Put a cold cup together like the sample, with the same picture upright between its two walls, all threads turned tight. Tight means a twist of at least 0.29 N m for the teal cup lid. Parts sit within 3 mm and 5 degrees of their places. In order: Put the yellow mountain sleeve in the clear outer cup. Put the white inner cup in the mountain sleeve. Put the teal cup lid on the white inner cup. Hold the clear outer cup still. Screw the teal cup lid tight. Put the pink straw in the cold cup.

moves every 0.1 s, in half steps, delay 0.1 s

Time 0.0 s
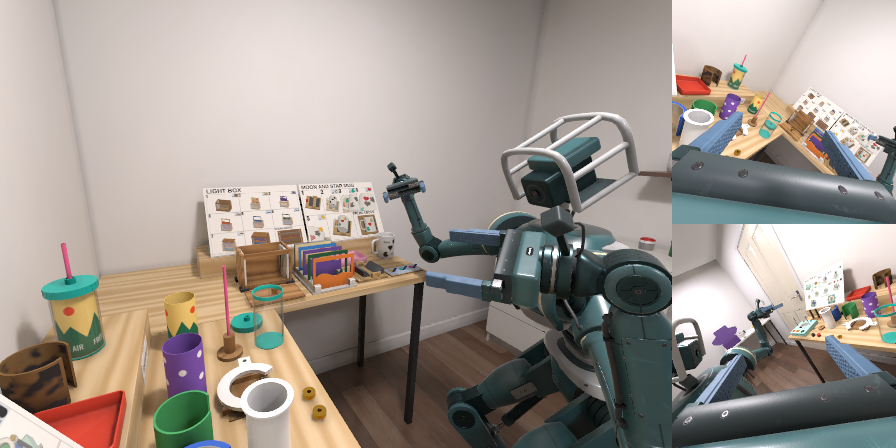C513 R554535504485507401407531517110e597598558 L539539367418508556552469580110e606607329

hold
R500498500 L500498500
R500490500e500490500 L500490500e500490500
R500478500e500478500 L500478500e500480500
R500468500e500468500 L500470500e500470500
R500462500e500462500 L500462500e500462500
R500454500e497454501 L500454500e499452497
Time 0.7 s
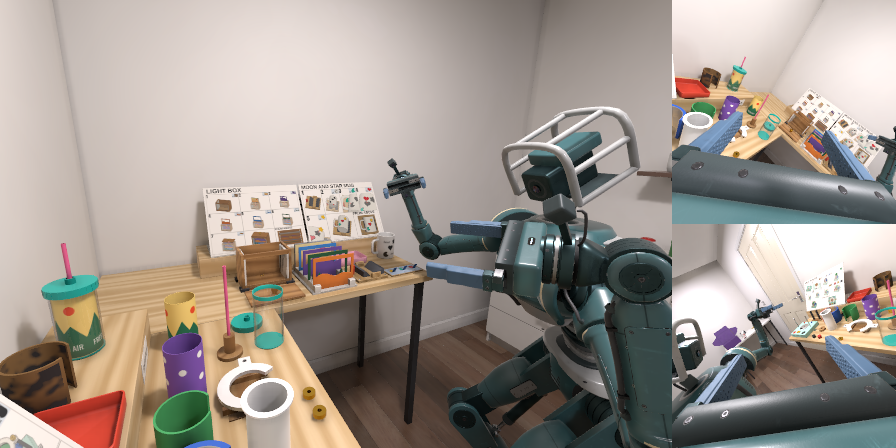C513 R554530504485507401407531517110e597594558 L539534366418508556552469580110e605602329

R500452500e497454501 L502452501e498452496
R500456500e497456501 L500456500e499456497
R500460500e500460500 L500460500e500460500
R500460500e500460500 L500460500e500460500
R500462500e500462500 L500462500e500462500
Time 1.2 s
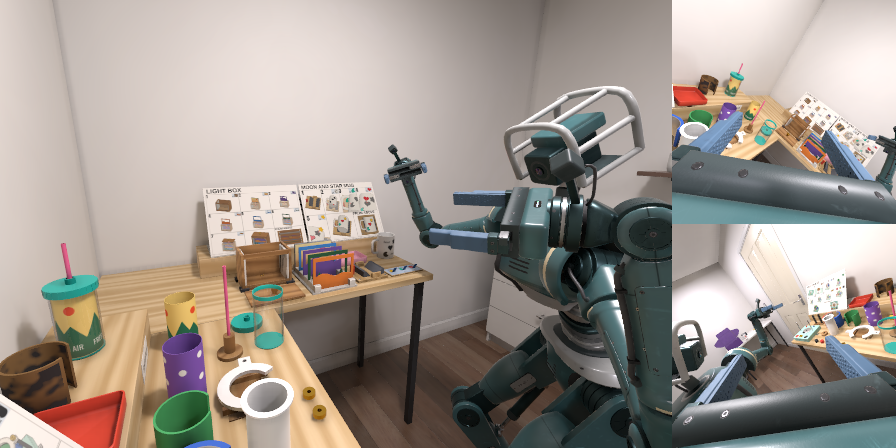C513 R554518504485507401407531517110e596582558 L539522367418508556552469580110e605590328

R500464500e500464500 L500464500e502464501
R500462500e500462500 L500460500e500460500
R500462500e500462500 L500460500e500460500
R500464500e500462500 L500464500e500464500
R500464500e500464500 L500464500e499464502
